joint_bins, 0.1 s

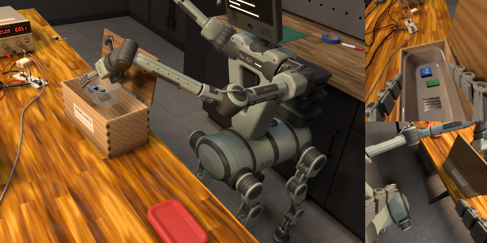R joints 138 52 -60 110 -48 97 29, 307 -103 371, 40 50 -77, 81 -58 4, 116. L joints 93 10 -54 44 -78 84 -46, 723 -64 178, 9 -76 -64, -99 -12 0, 89. Torso joints 295. Camera 1111 1020 752, -47 -70 -54, -85 53 5

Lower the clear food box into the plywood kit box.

128 128 128 128 128 128 128 255 122 131 127 134 127 124 127 175 128
